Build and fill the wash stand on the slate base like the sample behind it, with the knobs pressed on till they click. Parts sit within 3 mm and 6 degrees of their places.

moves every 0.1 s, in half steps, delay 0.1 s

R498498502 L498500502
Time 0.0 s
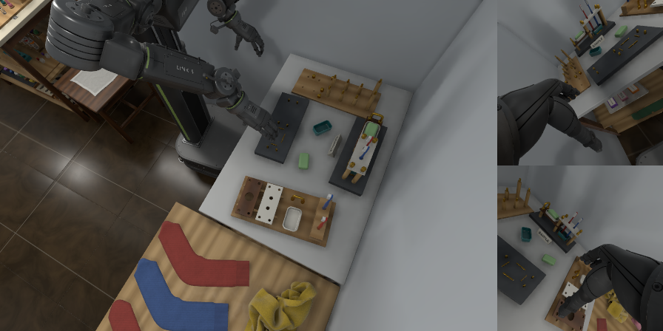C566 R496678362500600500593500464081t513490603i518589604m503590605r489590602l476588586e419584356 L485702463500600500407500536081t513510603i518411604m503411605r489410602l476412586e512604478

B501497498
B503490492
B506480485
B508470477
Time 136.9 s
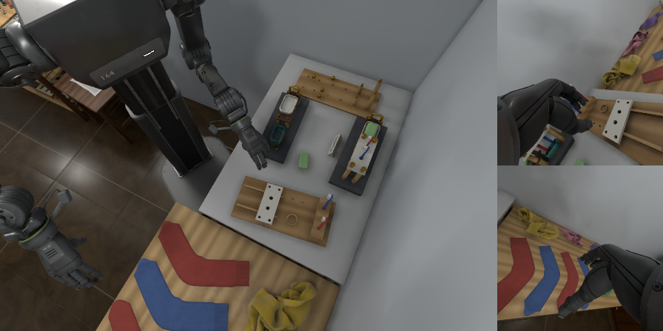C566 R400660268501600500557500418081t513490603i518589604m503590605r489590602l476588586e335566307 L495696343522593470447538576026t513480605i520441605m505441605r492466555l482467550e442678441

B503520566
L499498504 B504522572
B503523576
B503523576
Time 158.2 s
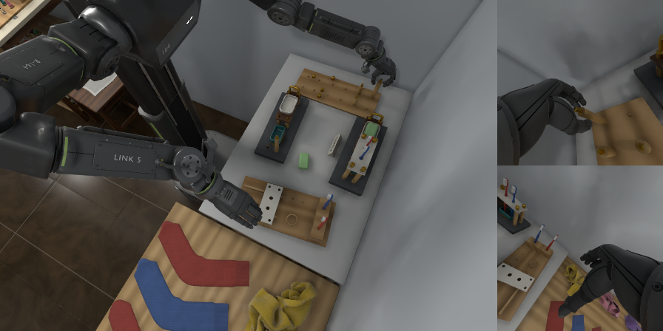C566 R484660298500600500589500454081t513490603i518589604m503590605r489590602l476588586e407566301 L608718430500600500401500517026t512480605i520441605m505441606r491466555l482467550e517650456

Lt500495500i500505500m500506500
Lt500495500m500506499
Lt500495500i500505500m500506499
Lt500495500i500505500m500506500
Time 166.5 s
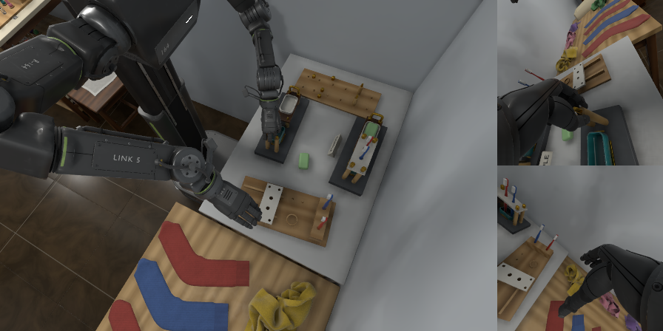C566 R484660298500600500589500454081t513490603i518589604m503590605r489590602l476588586e408566301 L502714376501600499498501600009t512472604i520450605m504451605r492464547l482465543e493670474

L500496502t500501500i500498500m500498500
L498488502t500501500i500497500m500497500
L498474502t500502500i500497500m500497500
L498454502t500505500i500495500m500494500r500500501l500500501
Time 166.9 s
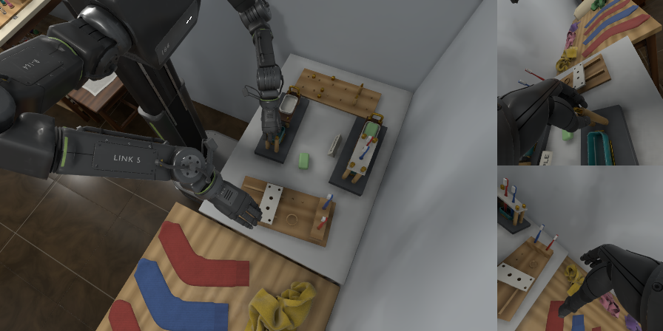C566 R484660298500600500589500454081t513490603i518589604m503590605r489590602l476588586e407566301 L502714376501600499498501600013t512474605i520448605m504449605r492464547l482465543e493670474

L503438504r500503503l501502503
L518438513500494500500i500497500m501496500r500502505l500502504
L538450524500488500500r500501503l500501502
L569466539500482500500r500500502l500500501
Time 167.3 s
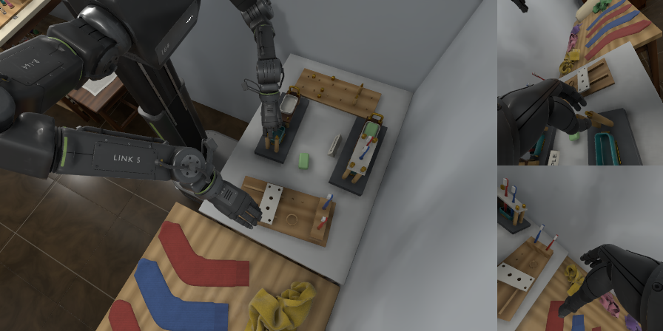C566 R484660298500600500589500454081t513490603i518589604m503590605r489590602l476588586e407566301 L502705376502600499497501600023t512479605i520443605m505443605r492466551l482467546e496668474

L594478553500478500500t501501500i500499500m500499500r500500502l500500501
L612490564500474500500
L621498569500472500500t500501500i500499500r500500502l500500501
L625506570500470500500r500500502l501500503
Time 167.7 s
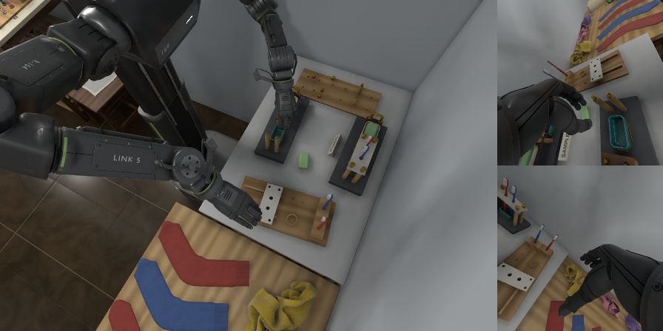C566 R484660298500600500589500454081t513490603i518589604m503590605r489590602l476588586e407566301 L519701385501600499483501599025t513480604i520442605m505442605r492466553l482467547e500663482

L625510570500468500500
L625514570502468500500
L623516569502468500500
L623518569500468500500
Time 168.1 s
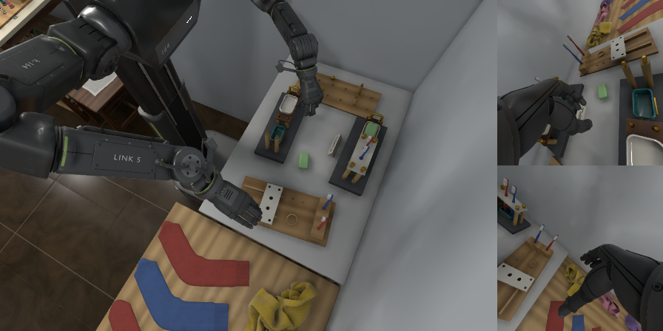C566 R484660298500600500589500454081t513490603i518589604m503590605r489590602l476588586e407566301 L537702395501600499468501595026t512480604i520442605m505442605r492466555l482467550e502660487

L623522569500466500500
L623524569500466500500
L621528569500468500500
L621534567502470498500
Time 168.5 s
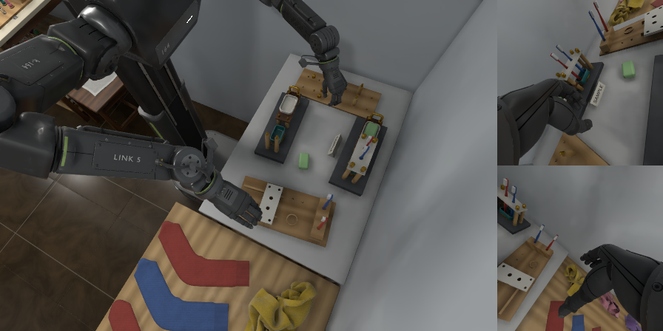C566 R484660298500600500589500454081t513490603i518589604m503590605r489590602l476588586e407566301 L559706406500600500450500587026t512480604i520442605m505442605r492466555l482467550e505657488

L616538566502472498500
L609544561502474498500
L596548555500478498500
L572550541500482498500
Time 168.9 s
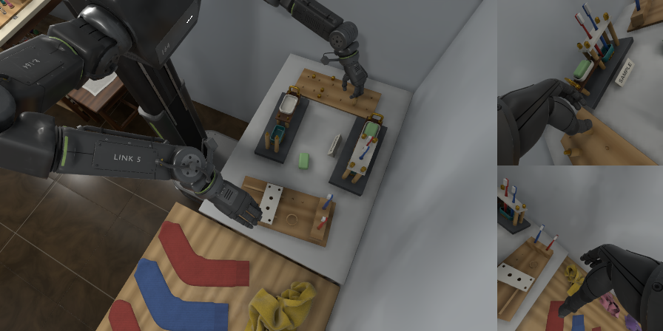C566 R484660298500600500589500454081t513490603i518589604m503590605r489590602l476588586e407566301 L579712418500600500436500577026t512480604i520442605m505442605r492466555l482467550e509655483

L545546525502486498500
L520536513
L505522503
hold
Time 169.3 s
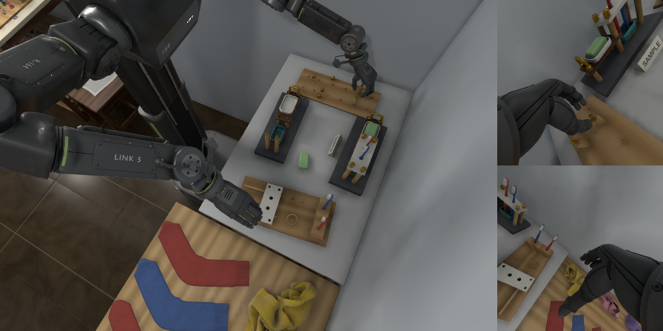C566 R484660298500600500589500454081t513490603i518589604m503590605r489590602l476588586e407566301 L589721423500600500430500571026t512480604i520442605m505442605r492466555l482467550e512655475

L496504501500500500500
hold
hold
hold
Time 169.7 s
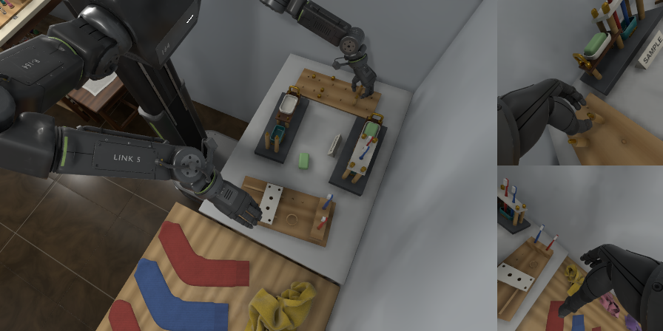C566 R484660298500600500589500454081t513490603i518589604m503590605r489590602l476588586e407566301 L589722423500600500430500571026t512480604i520442605m505442605r492466555l482467550e512655475

hold
L498498500
L498502500
L498510498
L496524499
L496540501
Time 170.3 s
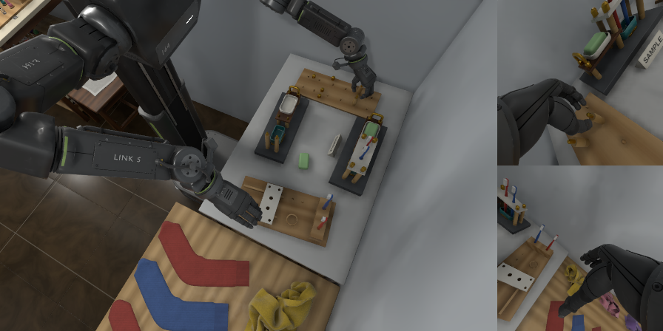C566 R484660298500600500589500454081t513490603i518589604m503590605r489590602l476588586e407566301 L589722423500600500429500571026t512480604i520442605m505442605r492466555l482467550e512655474

L496544501
L498538500
L498524500
L498512502
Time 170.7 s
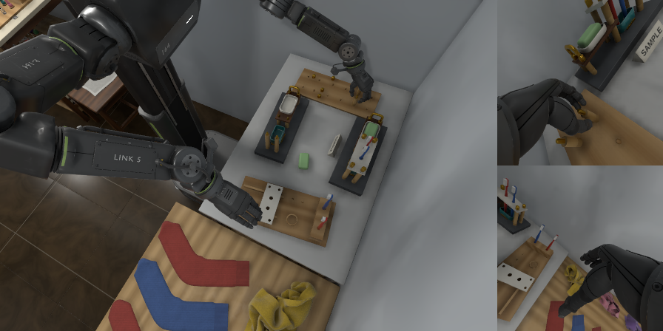C566 R484660298500600500589500454081t513490603i518589604m503590605r489590602l476588586e407566301 L589729423500600500430500571026t512480604i520442605m505442605r492466555l482467550e512656469

hold
hold
Lt500495500i500505500m500505500
hold
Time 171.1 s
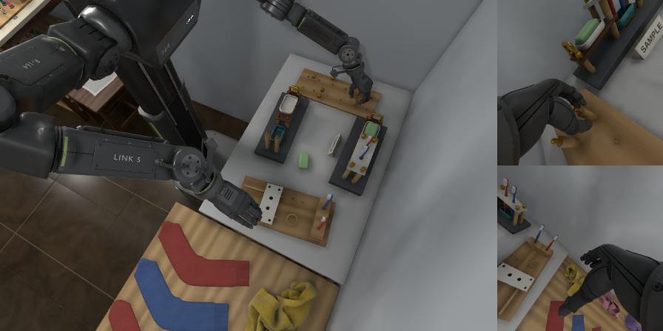C566 R484660298500600500589500454081t513490603i518589604m503590605r489590602l476588586e407566301 L589731423500600500430500571024t512479604i520443605m505443605r492466555l482467550e512656468

Lt500495500i500505500m500505500
Lt500496500i500505500m500505500
Lt500496500i500505500m500505500
Lt500496500i500506500m500505500
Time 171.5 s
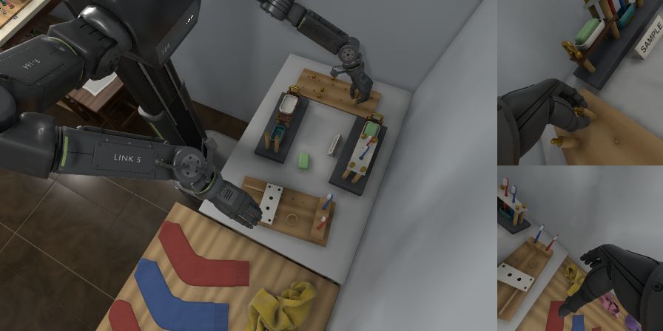C566 R484660298500600500589500454081t513490603i518589604m503590605r489590602l476588586e407566301 L589731423500600500430500571013t513474605i520449606m505448606r492466555l482467550e512656468

Lt500500499i500506500m500501500
Lt500495499i499502499m500502499
Lt501490497i499502498m500504498r500500498l500500498
Lt501487496i499503498m500505497
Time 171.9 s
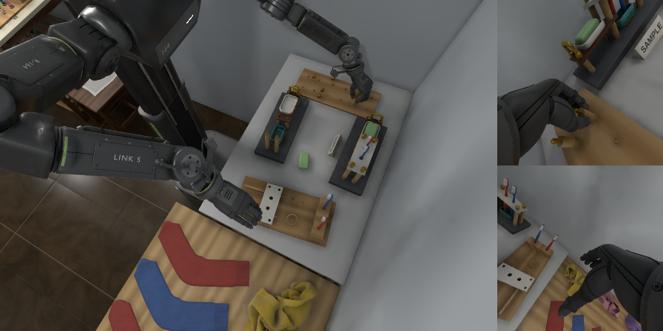C566 R484660298500600500589500454081t513490603i518589604m503590605r489590602l476588586e407566301 L589731423500600500430500571011t512474605i520452606m505450606r492466555l482467550e512656468

Lt501491497i499503499m500504498r500500497l500500498
Li499504499l500500498
Lm499505498r500500498
Li499505498r500500498l501500498
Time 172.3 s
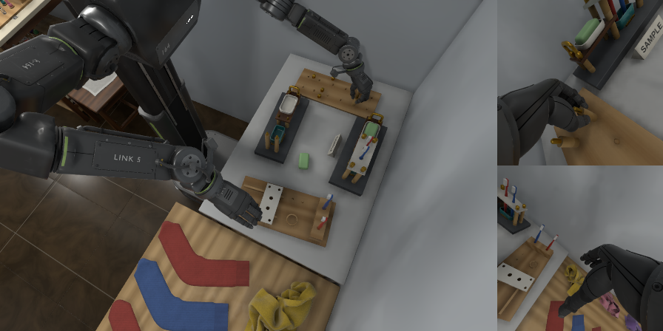C566 R484660298500600500589500454081t513490603i518589604m503590605r489590602l476588586e407566301 L589731423500600500430500571010t513472604i520451606m506450605r492467552l482467547e512656468

Lt501491498r500500498
Lr500500498l500500498
Lr500500498
Lt501490497m500505498l500500498
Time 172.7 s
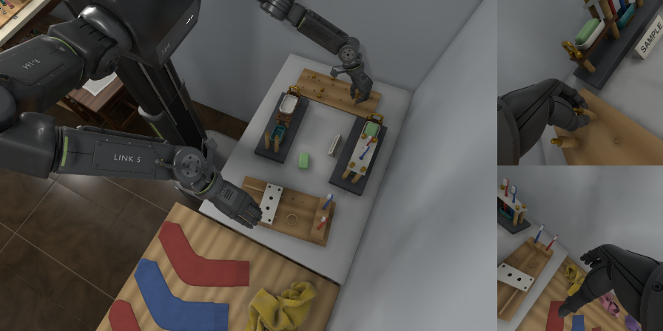C566 R484660298500600500589500454081t513490603i518589604m503590605r489590602l476588586e407566301 L589731423500600500430500571009t513472604i520451605m505450605r492467550l482467545e512656468

L498498500r500499498l500499498
hold
hold
Lt500490497r499499499l500499500
Li499505498m500506497
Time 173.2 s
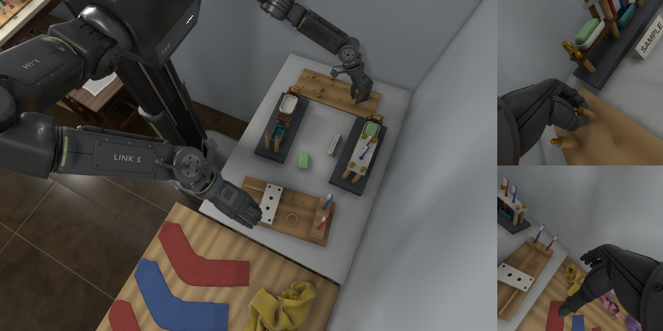C566 R484660298500600500589500454081t513490603i518589604m503590605r489590602l476588586e407566301 L589731423500600500430500571009t513472604i520451605m505450605r492466548l482466543e512656467

Lt500489496i499506498r499499500
Lr500499500
L496496501
L496492501
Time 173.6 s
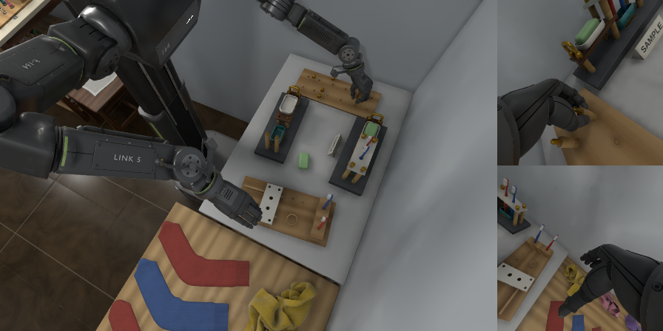C566 R484660298500600500589500454081t513490603i518589604m503590605r489590602l476588586e407566301 L589731423500600500430500571009t512472604i520451605m505450605r491465547l482465543e512656467

L496486501
L498478500
L496470501
L483454497500496500500
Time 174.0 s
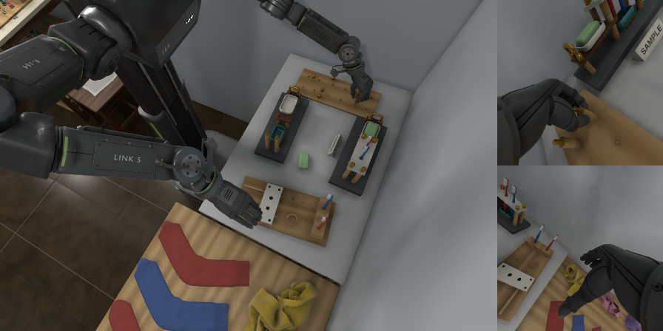C566 R484660298500600500589500454081t513490603i518589604m503590605r489590602l476588586e407566301 L589729422500600500430500571009t512472604i520451605m505450605r492464547l482465543e512656469

L466442491498492500500
L436434478498486500500
L408434469498484500500
L386438460500480500500
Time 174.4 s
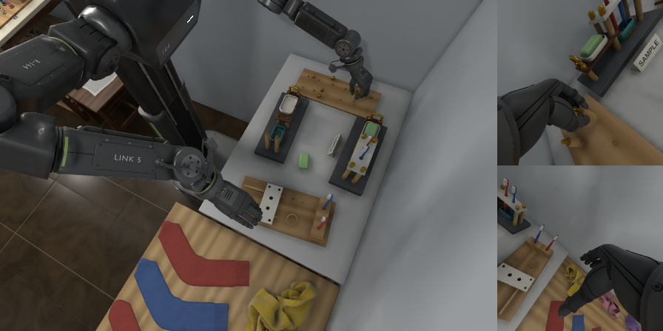C566 R484660298500600500589500454081t513490603i518589604m503590605r489590602l476588586e407566301 L585721421500600500427500568009t512472604i520451605m505450605r492464547l482465543e509657478

L375444456500476500500
L371452455500474502500
L369458453498472502500
L367464453498472502500
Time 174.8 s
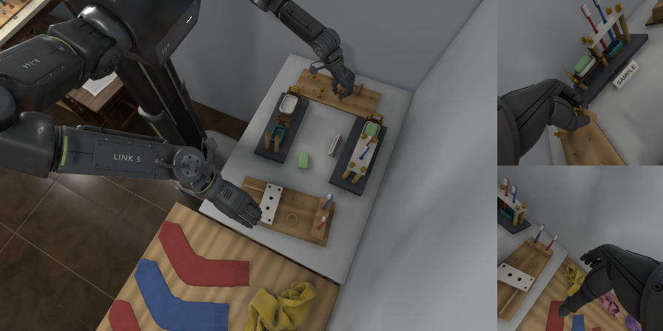C566 R484660298500600500589500454081t513490603i518589604m503590605r489590602l476588586e407566301 L565711414501600500419500558009t512472604i520451605m505450605r492464547l482465543e500662487

L367468453500470500500
L367474453500472500500
L366482451500472500500e423552452
L374494452498476502500e358570414
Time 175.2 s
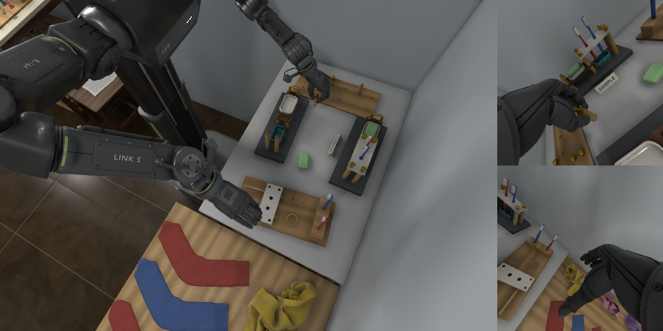C566 R484660298500600500589500454081t513490603i518589604m503590605r489590602l476588586e407566301 L543706406501600500410501544009t512472604i520451605m505450605r492464547l482465543e489669485

L388506460500478502500e333566400
L417522475502484502500e366542425
L447534486502488502500e427516463
L475532494
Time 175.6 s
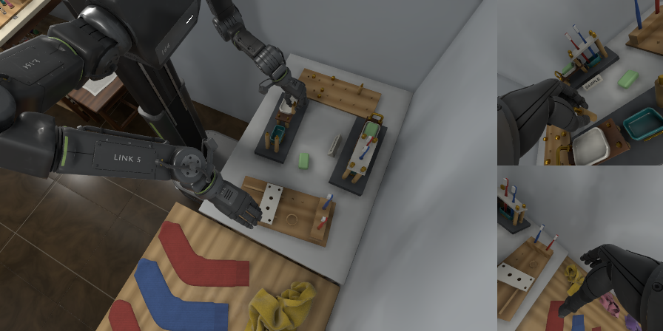C566 R484660298500600500589500454081t513490603i518589604m503590605r489590602l476588586e408566301 L523707399500600500405500531009t512472604i520451605m505450605r492464547l482465543e464679471

L492524499
L498512502
hold
hold
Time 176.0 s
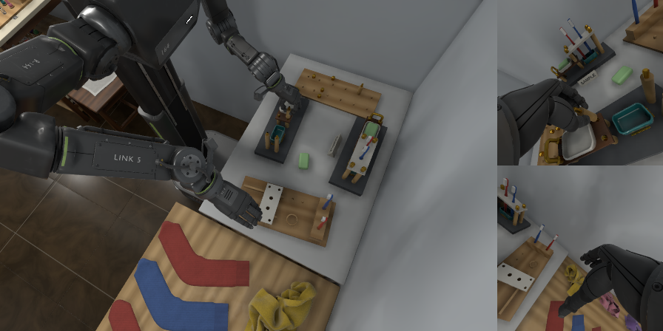C566 R484660298500600500589500454081t513490603i518589604m503590605r489590602l476588586e408566301 L521710398500600500404500529009t512472604i520451605m505450605r492464547l482465543e463679471

hold
L498500502
hold
hold
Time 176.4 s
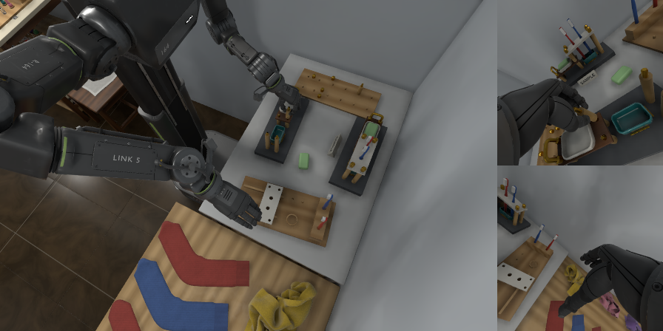C566 R484660298500600500589500454081t513490603i518589604m503590605r489590602l476588586e408566301 L521711398500600500404500529009t512472604i520451605m505450605r492464547l482465543e462679471

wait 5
L501500504
hold
hold
hold
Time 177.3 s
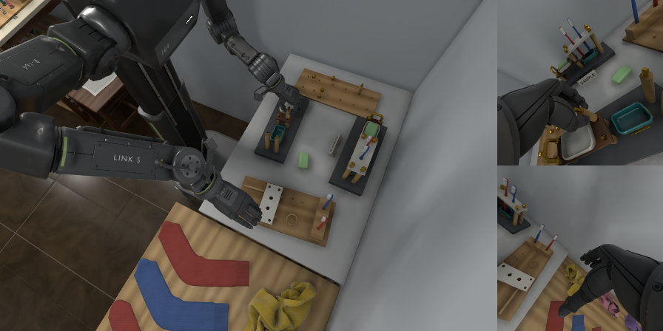C566 R484660298500600500589500454081t513490603i518589604m503590605r489590602l476588586e408566301 L521711398500600500404500529009t512472604i520451605m505450605r492464547l482465543e462679471

hold
L498500502501500496500
L497502505503500493500
L497506505
L496508503
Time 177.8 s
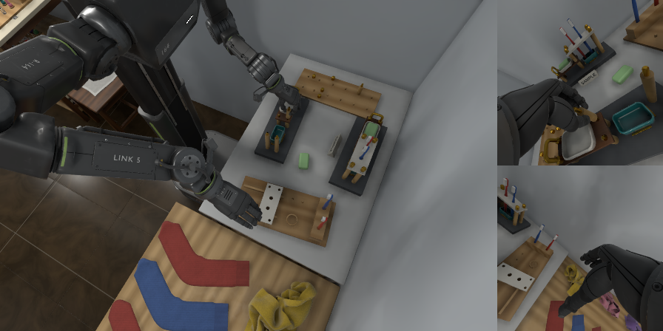C566 R484660298500600500589500454081t513490603i518589604m503590605r489590602l476588586e408566301 L521711398502600501404501529009t512472604i520451605m505450605r492464547l482465543e462679471

L498510502
L498510502
L500510502
L500510502
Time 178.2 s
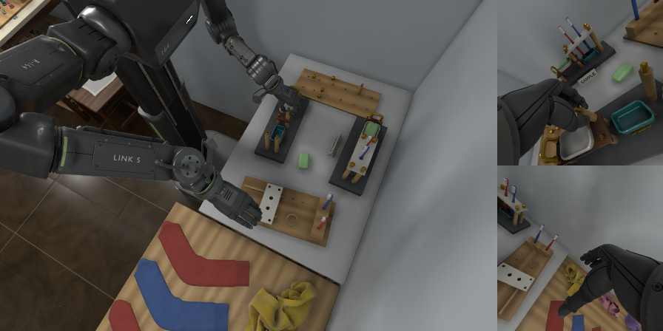C566 R484660298500600500589500454081t513490603i518589604m503590605r489590602l476588586e408566301 L521713398502600501404502529009t512472604i520451605m505450605r492464547l482465543e462679471

L498510502t502489497i498506498
L498510502
hold
hold
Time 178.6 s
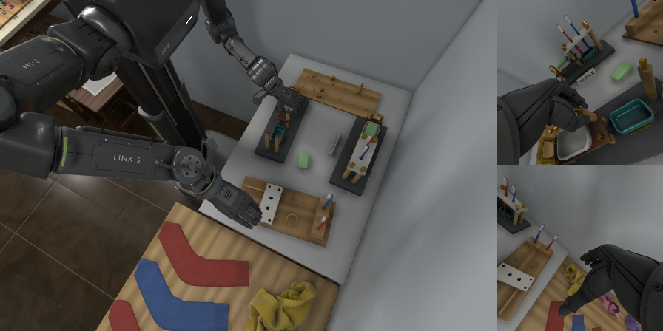C566 R484660298500600500589500454081t513490603i518589604m503590605r489590602l476588586e408566301 L521715398502600501404502529009t513472604i520451605m505451605r492464547l482465543e461680471

hold
Lt500494498i500503499m500503499
L499500504t500500499i500501500m500501500
L499498504t500501500i500499500m500499500
L499496504t500501500i500498500m500498500
L498488502t500502500i500497500m500497500
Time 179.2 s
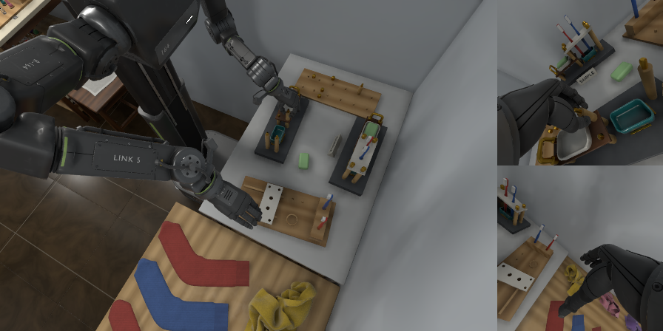C566 R484660298500600500589500454081t513490603i518589604m503590605r489590602l476588586e408566301 L521714398502600501404502529012t513474604i520450605m505450605r492464547l482465543e461679471

L500476502t500502500i500497500m500497500
L500458502t500505500i500494500m500495500r500500501l500500501
L503446504t500503500m500495500r500501505l501502503e493502481
L512450508t500502500l501502504e490504477
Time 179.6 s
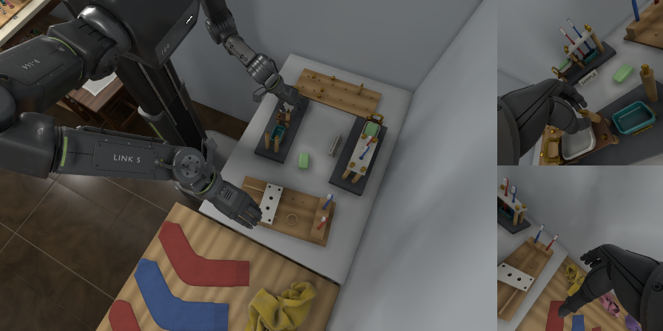C566 R484660298500600500589500454081t513490603i518589604m503590605r489590602l476588586e408566301 L521710398502600501404502529020t513478604i520445605m505445605r492465548l482465544e462680471

L527464516r500501502l500501502e494502479
L554482530500502500500i500499500r500500502l500500501e517500495
L580494543t500502500i500498500m500499500l500500501e542494511
L603504558500502500500
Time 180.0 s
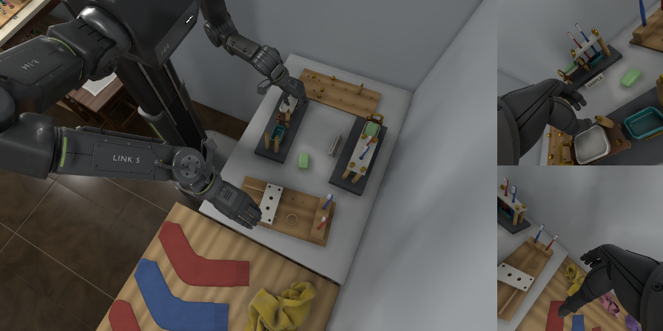C566 R484660298500600500589500454081t513490603i518589604m503590605r489590602l476588586e408566301 L526704401502600501405502530024t513479604i520443605m505442605r492466552l482467547e461680468

L616510564500502500500i500499500r500500502l500500501
L625514566500504502500l500500501
L625516566l500500501
L625518566498504500500r500500501l500500501
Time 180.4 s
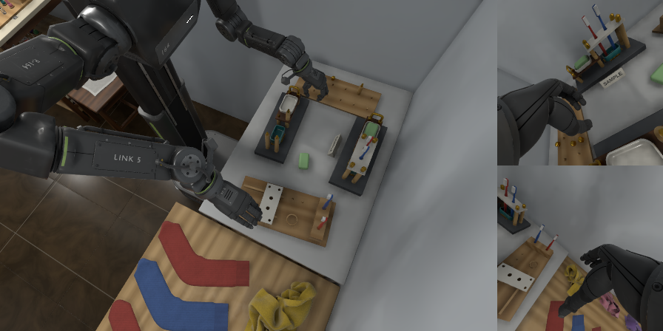C566 R484660298500600500589500454081t513490603i518589604m503590605r489590602l476588586e408566301 L546707411501600502405501532026t512480604i520441605m505442605r492466554l482467548e472678472

L625522566l500500501
L625524568498502500500
L625526568498502500500l501500501
L623528567
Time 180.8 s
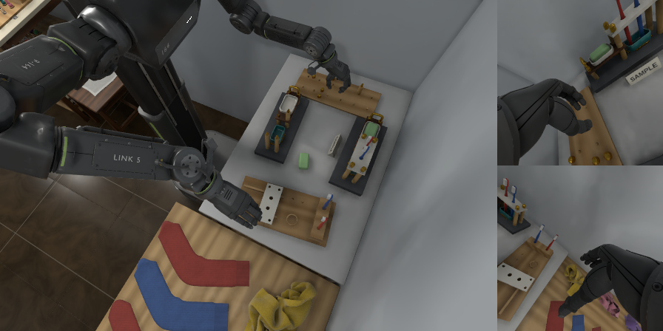C566 R484660298500600500589500454081t513490603i518589604m503590605r489590602l476588586e407566301 L567710422500600501406500534026t512480604i520441605m505442605r492466555l482467549e485673476

L620532565500504498500
L611534561
L598536553500502500500
L574534540
